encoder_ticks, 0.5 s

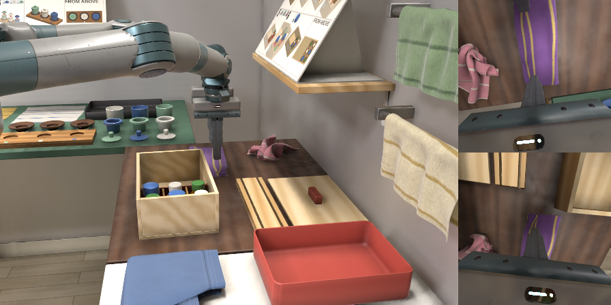R joints 97 -8 -114 57 -70 73 -26, 682 119 53, 0 0 -100, -100 6 0, 0. L joints 90 39 -97 82 91 -83 -51, 695 281 52, 0 0 -100, -100 7 0, 0. Torso joints 625. Base. Camera 476 -1122 532, 18 92 -35, 98 -19 0
3152,1962,756,2700,1247,2881,1756,0,3073,2490,939,2981,3082,1107,1471,0,625,0,0,2048

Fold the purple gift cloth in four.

3134,1950,747,2679,1238,2874,1751,15,3056,2480,938,2954,3075,1120,1455,15,625,0,0,2048
